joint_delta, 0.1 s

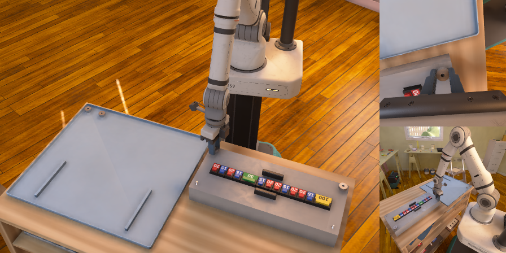R joints 9 34 126 0 20 104, 472 -62 881, 0 0 -100, -93 37 0, 24. Torso joints 556. Base. Camera 1563 72 2003, -72 -14 -68, -18 98 -2

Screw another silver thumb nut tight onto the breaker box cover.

R501499499506503795476 B500500500
